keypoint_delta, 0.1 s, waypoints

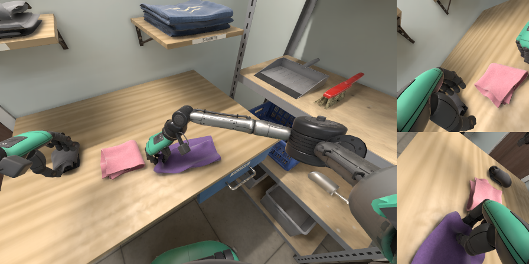R -129 500 302, 3 100 1, -97 3 -24, 4, tips 14 40 122, 18 58 126, 4 58 126, -13 51 122, -27 53 110. L -351 354 215, -1 99 15, 5 15 -99, 57, tips 15 -11 124, 21 -83 125, 4 -82 125, -13 -83 122, -28 -86 110. Base. Head -12 42. Camera 1319, 2 74 67, 100 -2 0

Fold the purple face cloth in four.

R506486503497499498506499500t505527487i501480492m500488495r500500500l500501500 L500500501500499504501501495t500500500i500500500m500500500r500501500l500500500 B499500500 E499500
